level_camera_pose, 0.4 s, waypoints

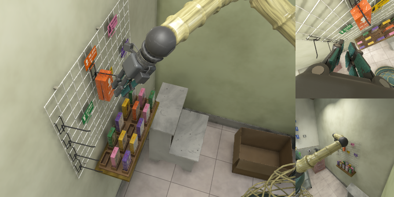R -92 702 608, -55 83 -2, 77 52 38, 16. Base. Camera 1301, 0 78 63, 100 0 0
R477676402445583498577552538016 B500500500

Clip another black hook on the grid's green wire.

R472676382423562515549541577038
